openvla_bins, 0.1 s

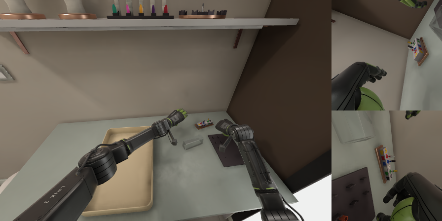R 350 132 711, 52 42 74, -53 -52 67, 10, tips 15 29 124, 15 64 125, 6 44 74, -10 40 66, -22 39 59. L 85 63 778, 14 13 98, -80 60 3, 96, tips 15 12 123, 21 -106 124, 4 -106 125, -13 -107 122, -28 -104 102. Base. Head -8 38. Camera 609, 0 -78 -62

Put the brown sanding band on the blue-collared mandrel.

128 132 123 128 116 119 17 128 132 127 128 125 127 128 128 127 128 128 128 128 128 128 128 128 128 128 128 128 255 128 128 128 128 128 128 128 128 128 128 128 128 128 128 128 128 128 128 128 128
